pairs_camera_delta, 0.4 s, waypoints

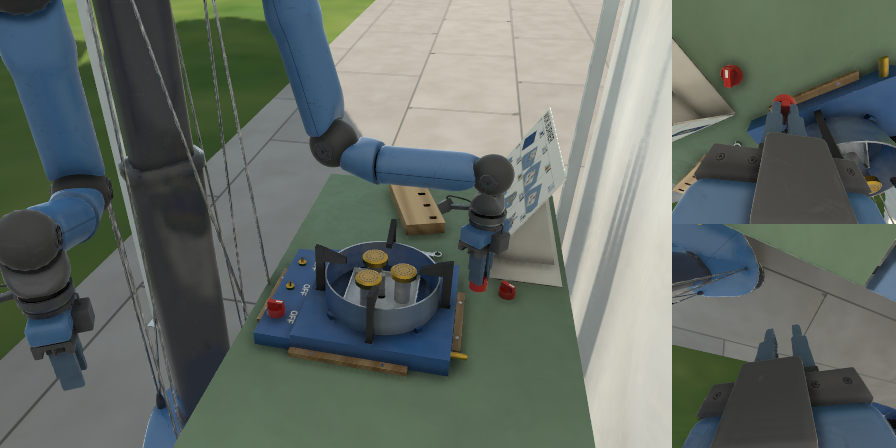R -373 210 794, 2 86 52, 28 49 -82, 24. L 287 103 1119, 2 86 51, -76 35 -55, 11. Base. Camera 768, -1 -85 -52

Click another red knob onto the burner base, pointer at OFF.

R: position x=+1 y=+0 z=+0 | L: position x=-16 y=-3 z=+2 rotation rx=+0.6 ry=+4.0 rz=+3.0 grip=-11 | base forward=+0 left=+0 turn_left=+0.0
